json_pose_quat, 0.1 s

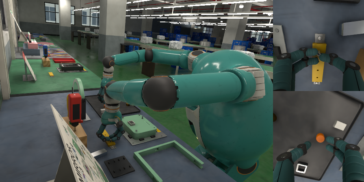R 571 -257 53, 1 -1 -100, 63 78 0, 36, tips 0 -27 146, 12 27 147, -12 26 147. L 506 111 13, 1 0 -100, 87 49 0, 1, tips 0 10 129, 12 -9 130, -12 -7 130. Base. Camera 447 816 483, -5 -95 -31, -100 2 9
{"right": {"position": [0.571, -0.257, 0.053], "rotation": [0.005, 0.332, 0.943, -0.002], "gripper": 0.036, "thumb": [0.000, -0.027, 0.146], "index": [0.012, 0.027, 0.147], "middle": [-0.012, 0.026, 0.147]}, "left": {"position": [0.506, 0.111, 0.013], "rotation": [0.005, 0.506, 0.863, 0.000], "gripper": 0.001, "thumb": [0.000, 0.010, 0.129], "index": [0.012, -0.009, 0.130], "middle": [-0.012, -0.007, 0.130]}, "base": [0.000, 0.000, 0.000]}

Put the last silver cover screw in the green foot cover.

{"right": {"position": [0.571, -0.257, 0.054]}, "left": {"position": [0.501, 0.109, 0.048], "rotation": [0.006, 0.506, 0.863, 0.000], "gripper": 0.000, "thumb": [0.000, 0.008, 0.128], "index": [0.012, -0.007, 0.130]}}
